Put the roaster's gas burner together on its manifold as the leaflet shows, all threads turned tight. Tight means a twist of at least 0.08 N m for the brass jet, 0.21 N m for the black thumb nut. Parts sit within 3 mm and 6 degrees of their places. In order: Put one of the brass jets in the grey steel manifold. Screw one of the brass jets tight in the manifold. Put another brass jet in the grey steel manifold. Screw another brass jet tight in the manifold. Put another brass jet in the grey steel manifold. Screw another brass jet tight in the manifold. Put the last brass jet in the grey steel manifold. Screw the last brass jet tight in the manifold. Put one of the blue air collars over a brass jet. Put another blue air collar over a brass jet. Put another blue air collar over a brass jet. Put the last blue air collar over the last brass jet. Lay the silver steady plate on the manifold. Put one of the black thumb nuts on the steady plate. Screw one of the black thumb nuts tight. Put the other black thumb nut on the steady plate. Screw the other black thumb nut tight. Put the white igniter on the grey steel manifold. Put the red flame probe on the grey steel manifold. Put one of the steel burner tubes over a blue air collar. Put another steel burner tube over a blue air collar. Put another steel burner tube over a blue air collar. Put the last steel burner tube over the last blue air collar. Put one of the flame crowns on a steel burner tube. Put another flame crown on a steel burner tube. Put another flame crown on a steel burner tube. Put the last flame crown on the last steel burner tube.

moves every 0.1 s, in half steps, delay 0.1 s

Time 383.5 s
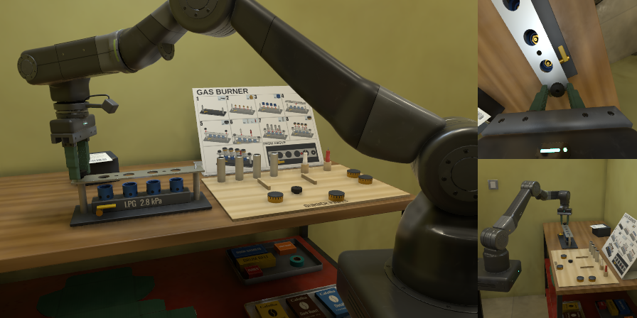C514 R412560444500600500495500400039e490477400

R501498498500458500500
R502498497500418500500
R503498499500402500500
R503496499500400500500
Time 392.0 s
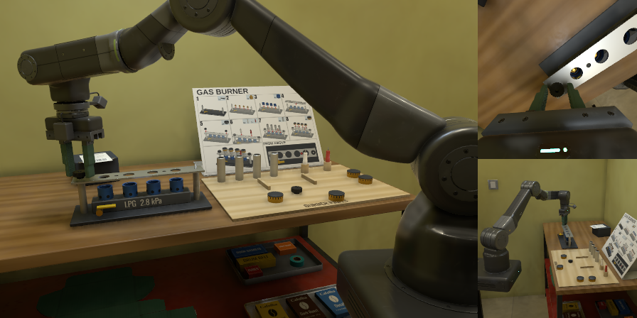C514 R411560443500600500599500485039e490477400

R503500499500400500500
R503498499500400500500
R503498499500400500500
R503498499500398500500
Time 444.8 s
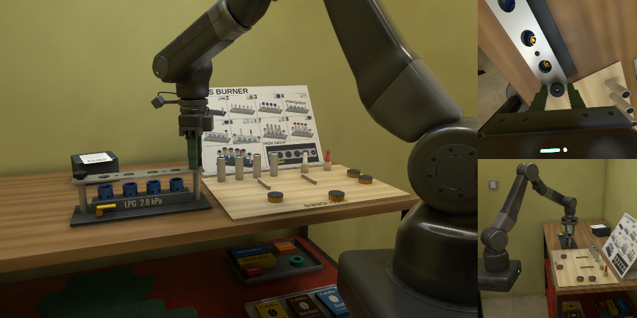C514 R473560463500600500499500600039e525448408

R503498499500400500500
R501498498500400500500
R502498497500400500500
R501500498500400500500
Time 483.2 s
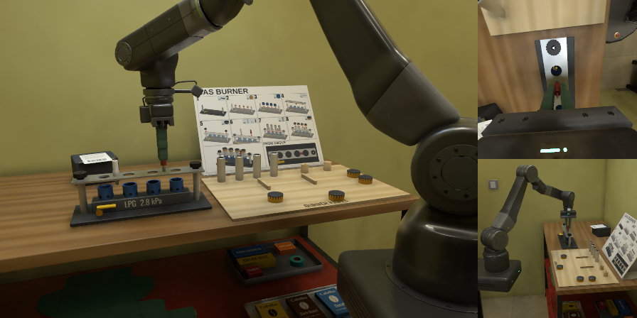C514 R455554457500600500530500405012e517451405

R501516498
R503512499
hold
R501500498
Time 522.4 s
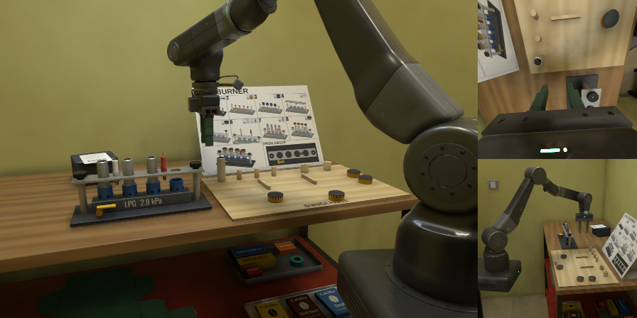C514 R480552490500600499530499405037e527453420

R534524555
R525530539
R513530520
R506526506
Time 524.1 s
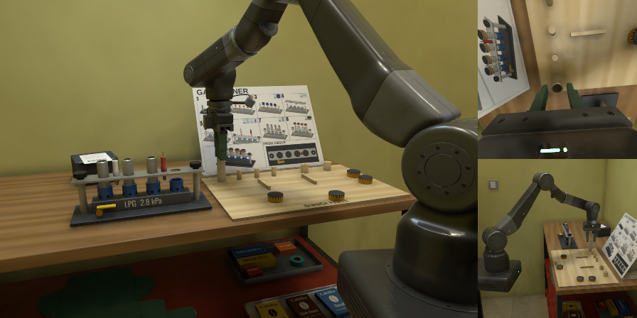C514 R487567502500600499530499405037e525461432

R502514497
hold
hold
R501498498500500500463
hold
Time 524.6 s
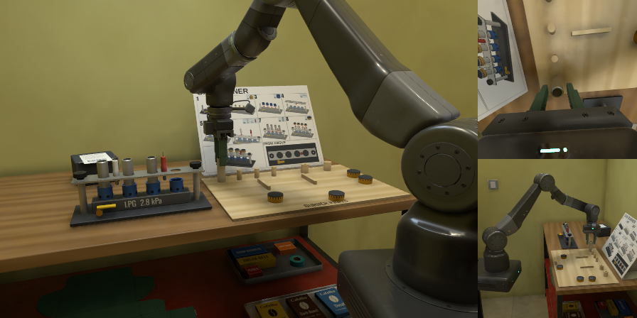C514 R487569502500600499530499405037e525462432

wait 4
R503498499
hold
hold
R503478499
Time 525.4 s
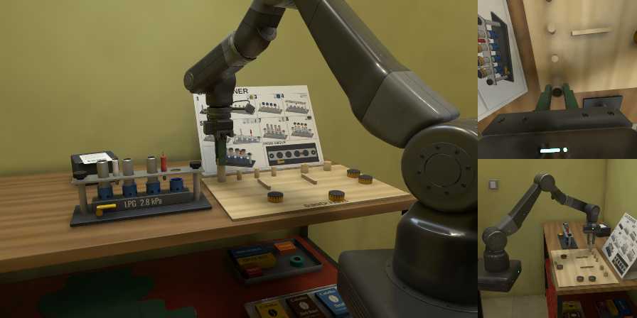C514 R487569502500600499530499405023e525462432

R503458499
R501444498503500499500
R500442496
R496446491
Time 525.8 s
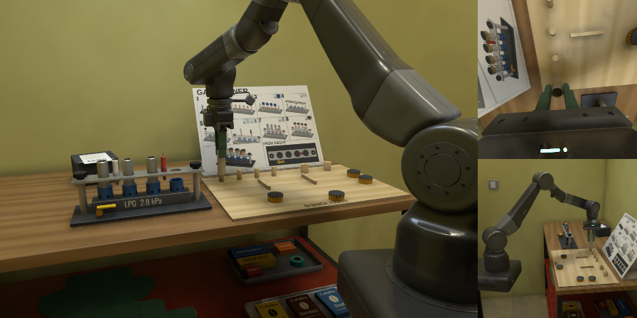C514 R487562502500600500530500405023e527459430

R491452480
R479450458
R467444436
R461442420
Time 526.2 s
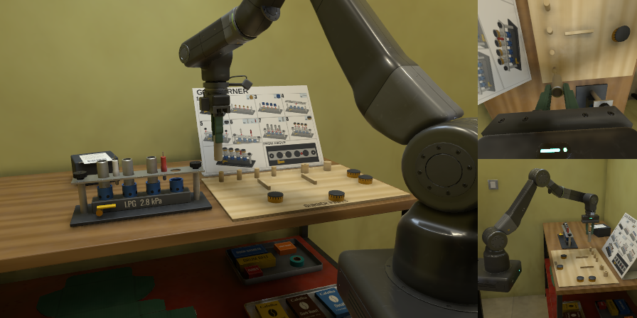C514 R484551497500600500530500405023e528454425

R458444417
R457446416
R455446414
R457452418
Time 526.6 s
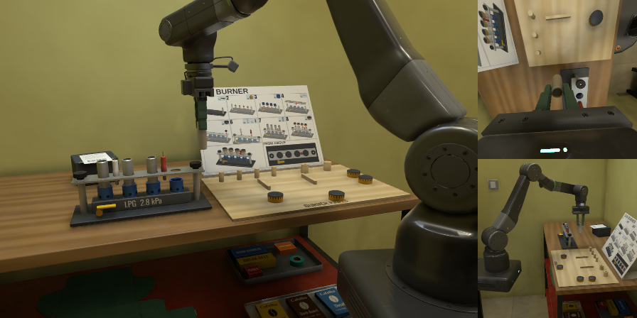C514 R474539480501600500530500405023e529447412

R461462423
R469482437
R478500456
R489516476
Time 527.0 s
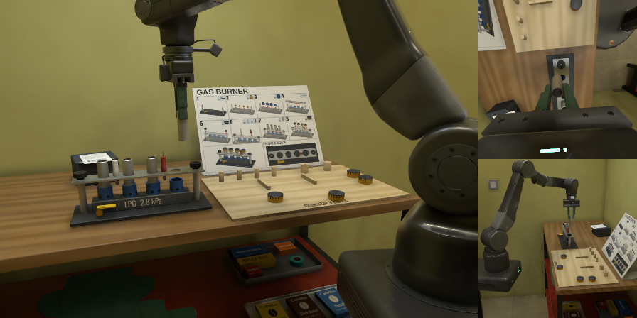C514 R465531463501600500530500405023e529443403

R498522489
R500516496
hold
hold
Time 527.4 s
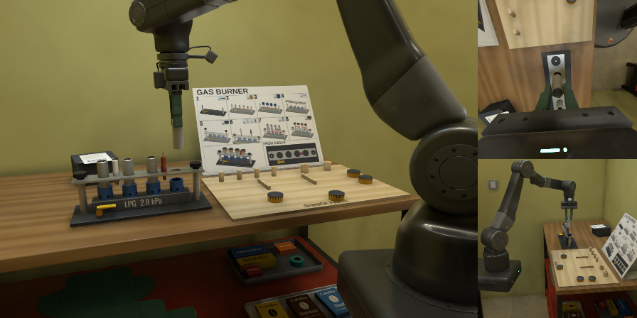C514 R464535460501600500530500405023e528444402

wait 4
R499516497
R495534497
R490544496
R492544495
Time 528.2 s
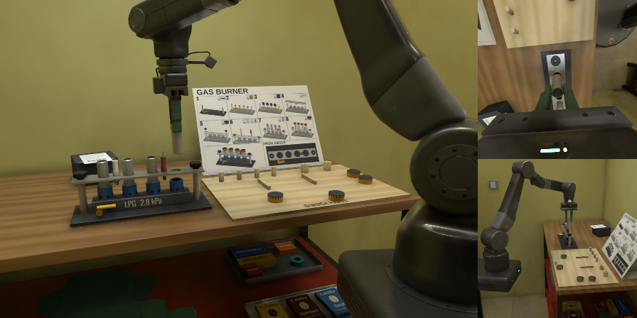C514 R463539460501600500530500405023e526445402

R496538495
R501530498
R503524499
R503520499
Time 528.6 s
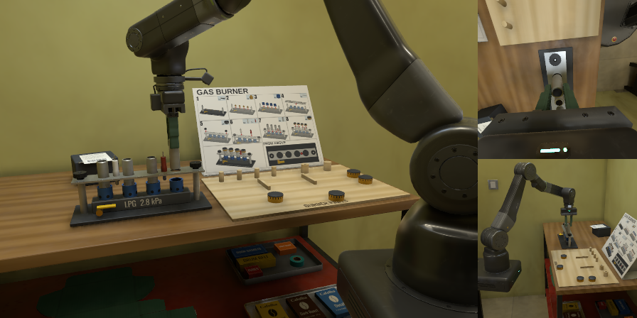C514 R461548459501600500530500405023e523447404

R501518498
R501516498
R501516498
R504514498499500502500
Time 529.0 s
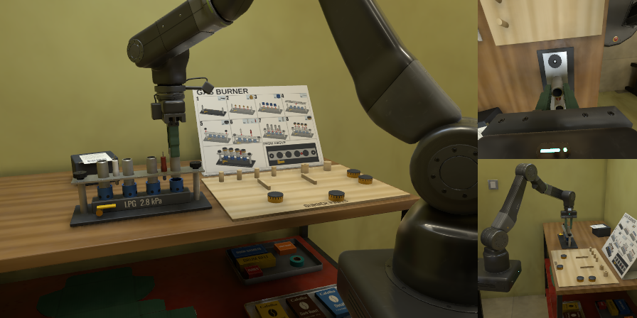C514 R461553459500600500530500405023e521449405

R504510498497500501500
R503506499496500500500
R501506498
R502506497498500499500
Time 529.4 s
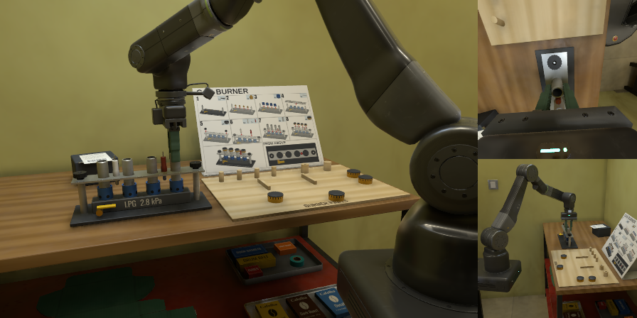C514 R461556459500600498530498405023e520450406

R502504497
R504504498
R503502499502500501500
R503500499506500502500
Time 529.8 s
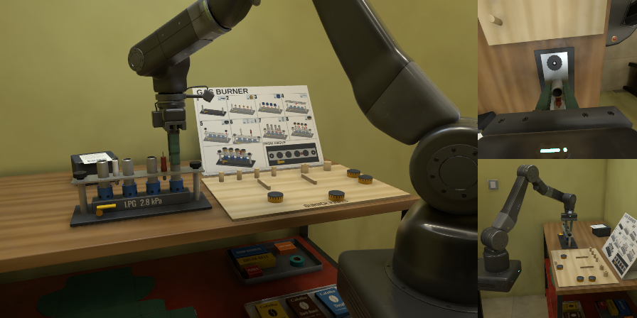C514 R461557459501600497530497405023e519450406

R501500498506500502500
R501500498506500502500
R500500500502500501500
R503500499497500501500
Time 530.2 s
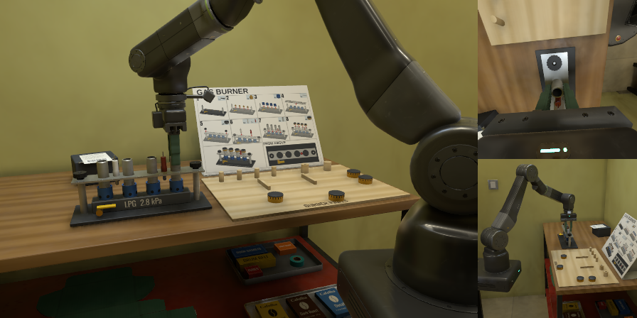C514 R461557459500600501530501405023e520450405

R503500499
R503500499498500499500
hold
hold
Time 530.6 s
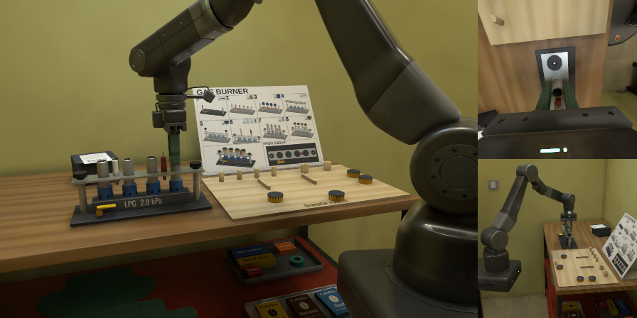C514 R461557459500600500530500405023e520450406

R503500499500500500511
hold
hold
hold
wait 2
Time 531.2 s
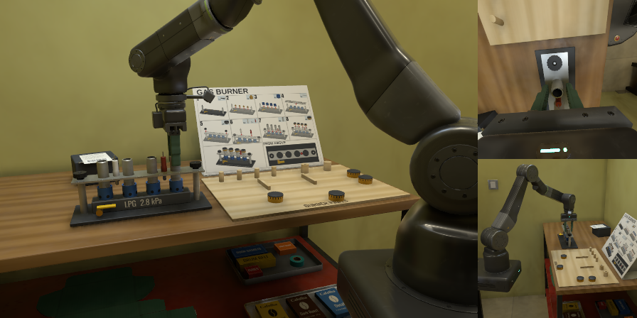C514 R461557459500600500530500405034e520450406

R501498498
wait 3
R503496499
R504496500502500501466
hold
R503498499500500500500
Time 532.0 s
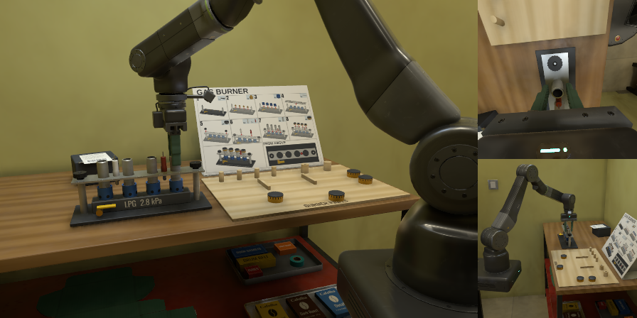C514 R462557459500600500530500405034e520450406

hold
hold
hold
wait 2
R503494499500500504500
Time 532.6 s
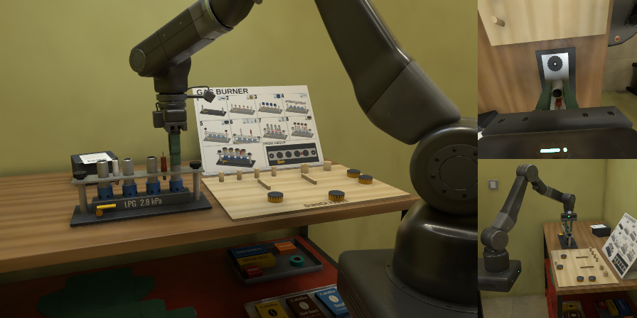C514 R462557460500600500530500405023e520450406

R504490498498500506500
R504492498500500504500
R503498499503500502500
R502502501
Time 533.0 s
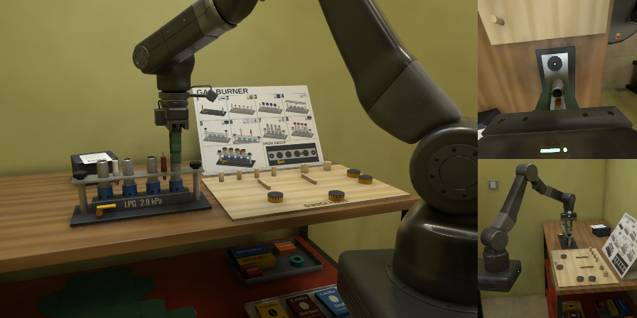C514 R462556460497600500530501405023e521449406

R503502499
R503504499502500501500
R501504498
R501504498498500499500
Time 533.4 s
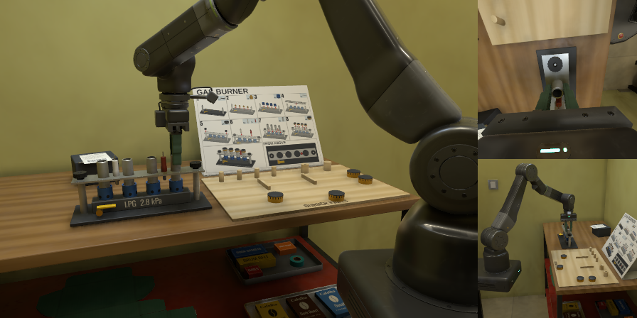C514 R462557460496600501530502405023e521449405

R501504498494500498500
R502504497494500498500
R502504497494500498500
R502504497497500501500
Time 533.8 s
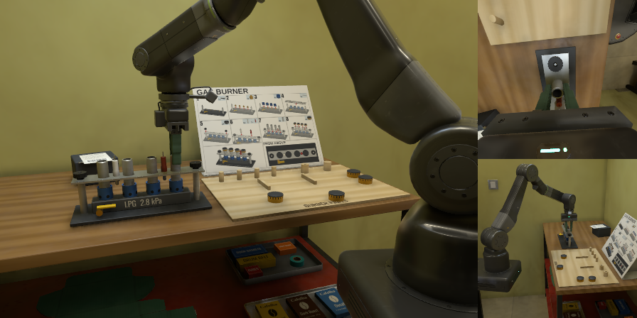C514 R462557460498600498530499405023e521450406

R503502499502500501500
hold
R503502499502500501500
hold
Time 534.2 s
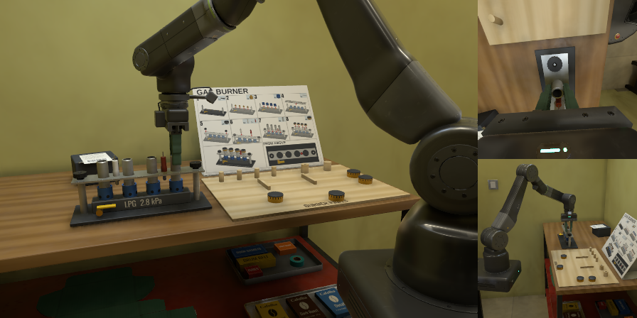C514 R462557459497600499531500405023e521449406

hold
R501502498500500500511
hold
hold
R503502499
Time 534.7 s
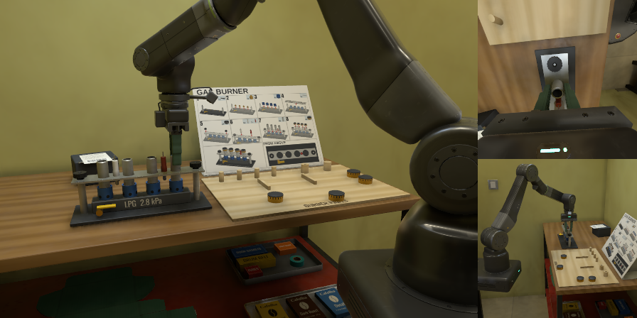C514 R462557459497600499530500405034e521449406

R503500499
hold
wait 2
R506482499
R512466503500500500506
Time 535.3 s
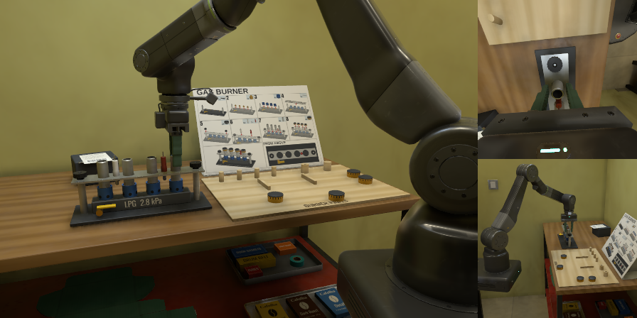C514 R462557459497600499530500405034e521449406

R526462507
R542470512501500498514
R566484516
R583496519501500498504
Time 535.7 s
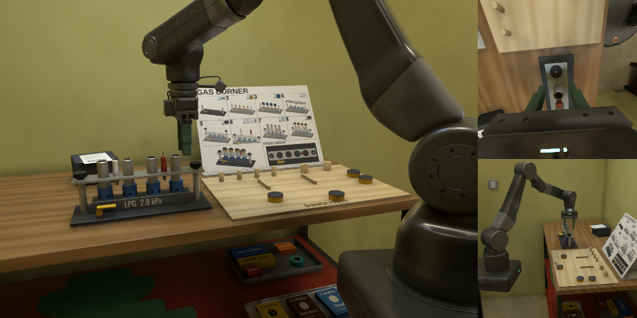C514 R469551462498600499531500405048e526446405

R593508514
R597518505
R598522498
R598524496501500498500
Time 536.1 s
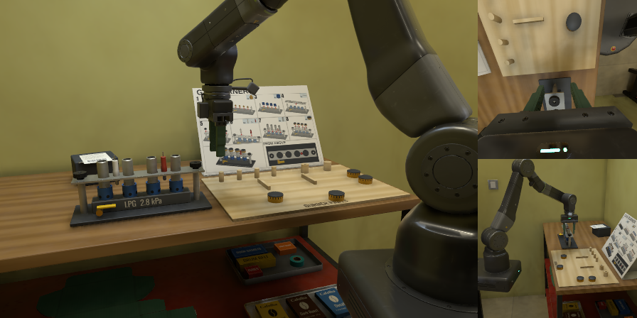C514 R489553464498600499531500405052e536441405

R595528492
R592530490501500498500
R585534490
R576536492501500498500
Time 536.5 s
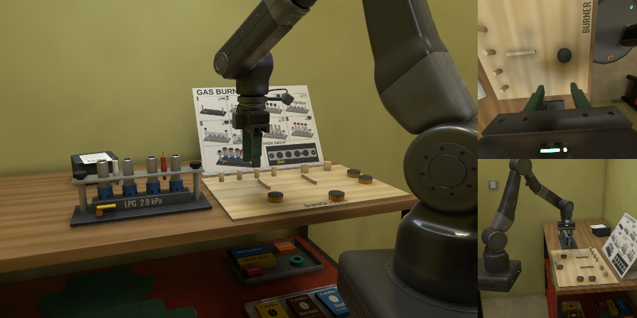C514 R512561462499600500531500405052e545437405

R561542494
R545544496
R528538497499500497500
R511528498
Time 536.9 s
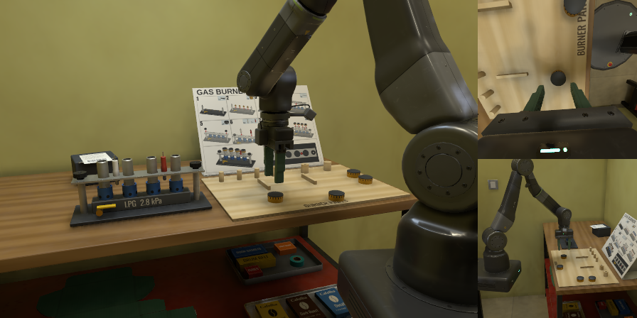C514 R521569462499600500531500405052e546438408

R504516498
hold
hold
hold
hold
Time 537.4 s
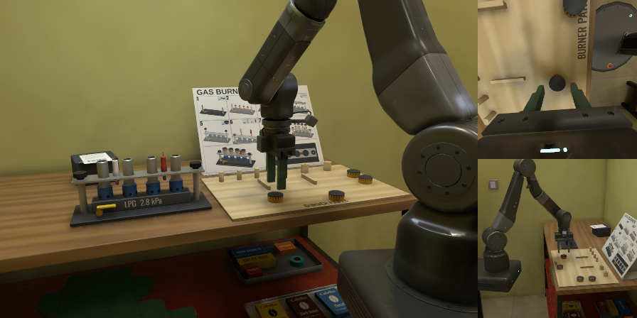C514 R522572462500600500531500405052e544440410

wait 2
R498518499
R498538499
R498542499
R501532498
R501518498
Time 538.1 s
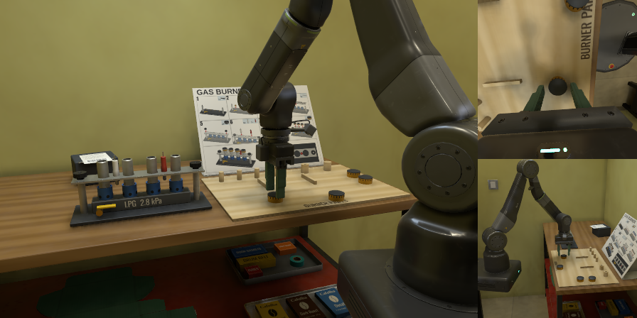C514 R522579462500600500531500405052e540443414

hold
hold
R503498499502500501460
R503498499502500501460
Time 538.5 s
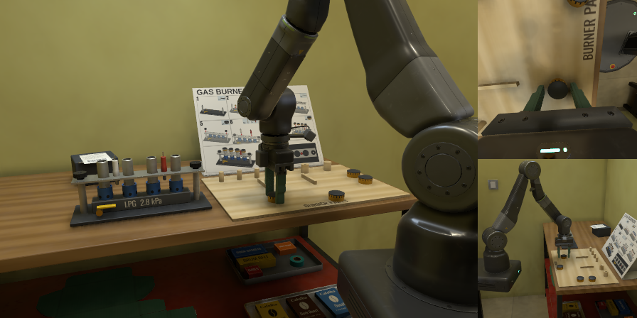C514 R521581462500600500531500405052e539444416

R502498497500500500460
hold
hold
R502500501500500500462
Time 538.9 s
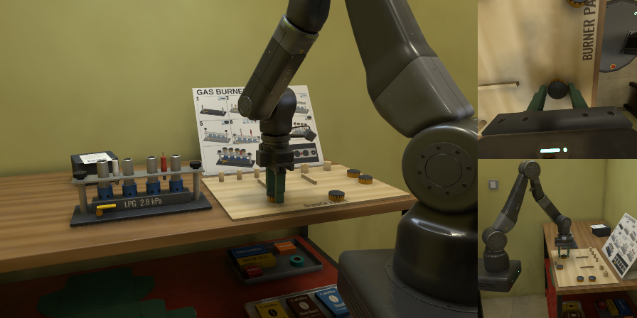C514 R522581461500600500531500405038e539444416

hold
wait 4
R501480498
R499462497
R485452493
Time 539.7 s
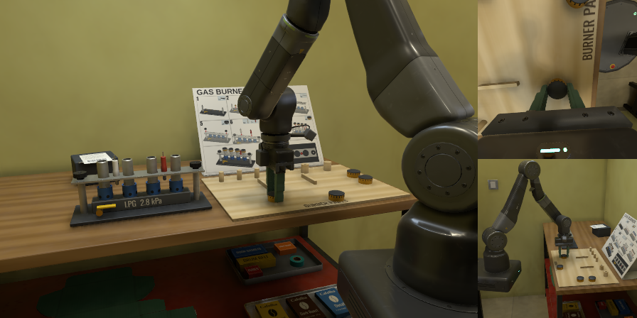C514 R521580462500600500530500405038e540443415

R465448487
R442444480
R425440473
R415440474
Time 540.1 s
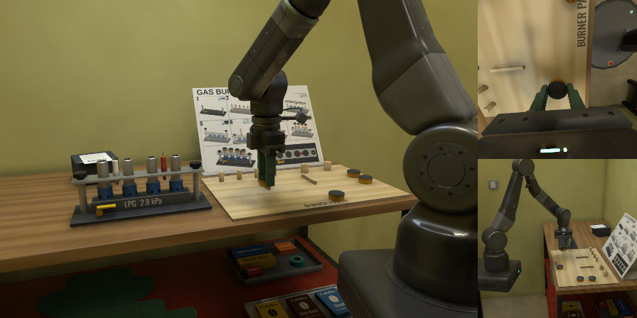C514 R514569459500600500530500405038e542439407

R412442475
R408446477
R405448478
R402452483
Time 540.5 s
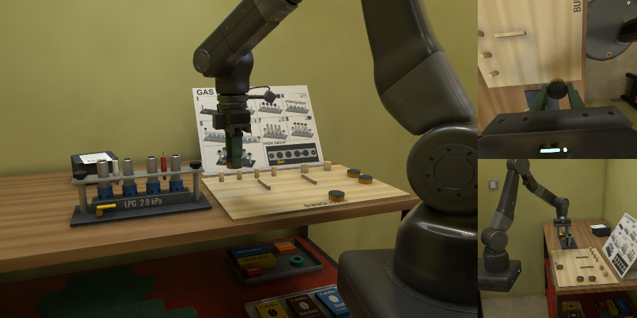C514 R494556454501600501531500405038e540438399

R403454486
R400458489
R399460491
R399462491
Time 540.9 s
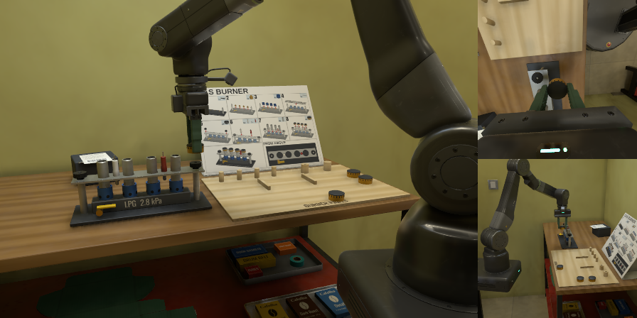C514 R469545450501600500530500405038e529442397

R398462492
R399462495
R399464495
R403470493
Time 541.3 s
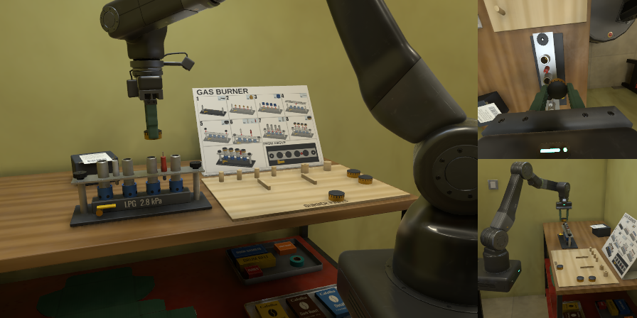C514 R446537449501600500531500405038e516450398

R410480493
R428496497
R447510497
R471520498
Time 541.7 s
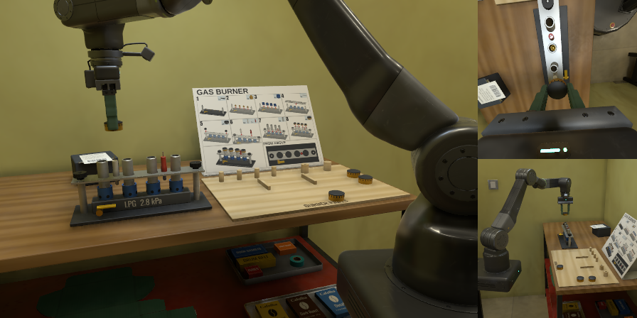C514 R428534448501600500530500405038e504460400

R489524498
R500514500
hold
hold
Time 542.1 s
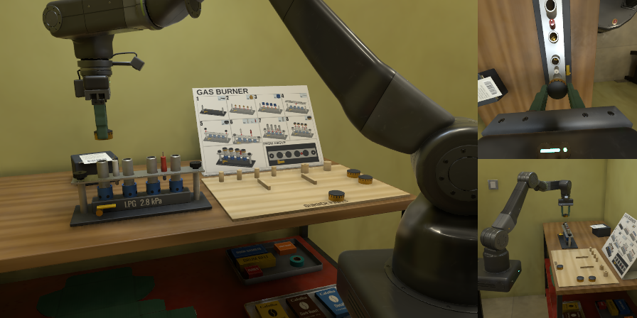C514 R425539448500600500531500405038e503462400

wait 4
R497514498
R490530496
R490540496
R495540497
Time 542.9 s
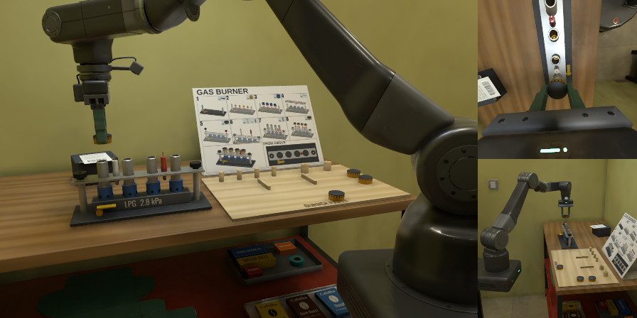C514 R424542447500600500531500405038e501463400

R498536499
R501532498
R501524498
R504514498
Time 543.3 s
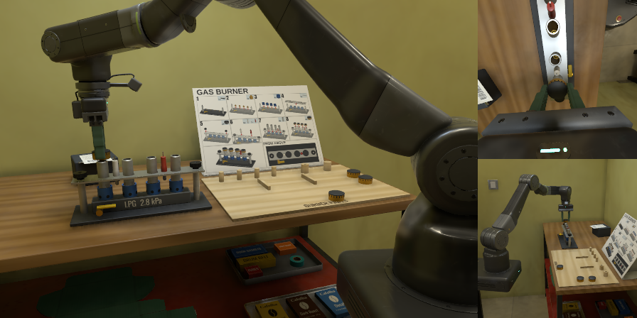C514 R423551447500600500531500405038e499466401

R504510498
R504508498
hold
hold
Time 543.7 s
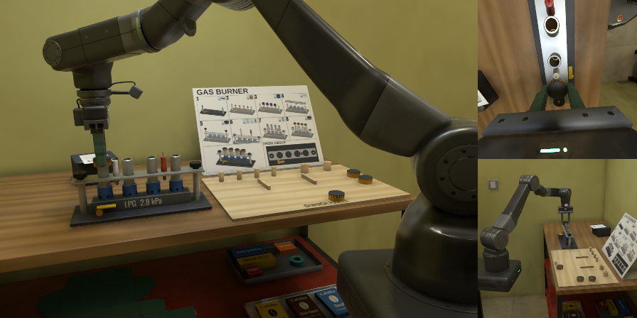C514 R423554447500600500531500405038e499467401

hold
R503502499499500502511
hold
R503502499500500500500
hold
